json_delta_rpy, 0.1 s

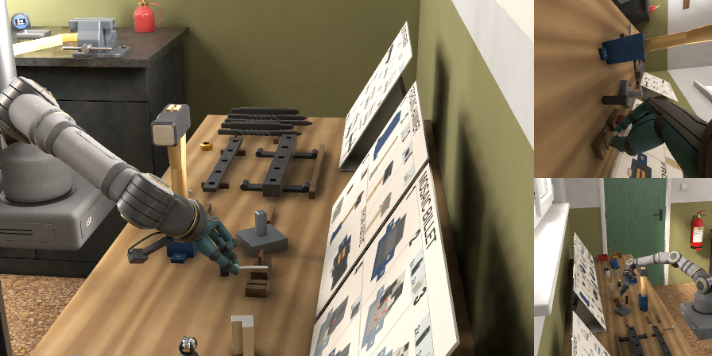R 512 -286 830, 57 5 -82, 0 100 7, 1, tips 13 29 105, 15 48 106, 5 38 53. Camera 727 -1342 1396, -14 92 -36, 99 14 -2

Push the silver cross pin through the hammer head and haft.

{"arm": {"position": {"x": -3.0, "y": -0.2, "z": 1.8}, "grip": 0.00}}
